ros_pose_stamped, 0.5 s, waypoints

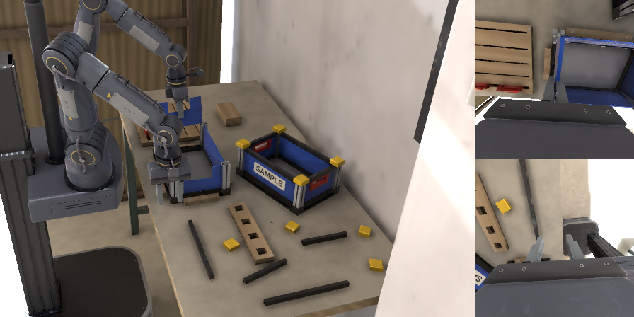R 260 -423 146, 0 1 -100, -100 0 0, 45. L 406 50 152, 7 0 -100, -1 -100 0, 3. Base. Camera 6 -1636 1086, 29 79 -54, 95 -32 4
right_pose: {position: {x: 0.2604, y: -0.4232, z: 0.1463}, orientation: {x: -0.707, y: 0.707, z: 0.003, w: 0.001}}
right_gripper: {position: 0.0447}
left_pose: {position: {x: 0.4063, y: 0.0502, z: 0.1515}, orientation: {x: -0.999, y: 0.005, z: -0.035, w: 0.000}}
left_gripper: {position: 0.0029}
base: {forward: 0.0000, left: 0.0000, turn_left: 0.000}

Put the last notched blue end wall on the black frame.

right_pose: {position: {x: 0.2603, y: -0.4231, z: 0.1464}, orientation: {x: -0.707, y: 0.707, z: 0.003, w: 0.001}}
left_pose: {position: {x: 0.4079, y: 0.0502, z: 0.1368}, orientation: {x: -1.000, y: 0.004, z: -0.009, w: 0.000}}
left_gripper: {position: 0.0002}
base: {forward: -0.0001, left: -0.0001, turn_left: 0.000}
